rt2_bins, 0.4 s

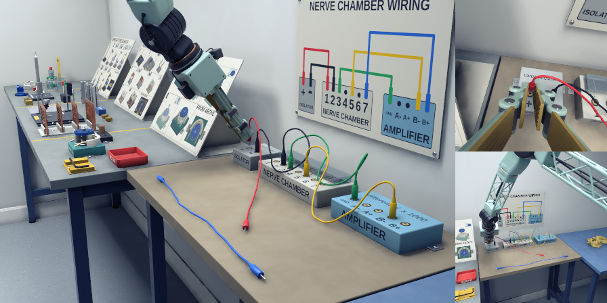R 947 511 91, 61 1 -79, 3 -100 0, 10. Camera 365 -687 405, 40 88 -27, 91 -41 -1

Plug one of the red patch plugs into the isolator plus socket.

0 128 128 119 126 129 128 255
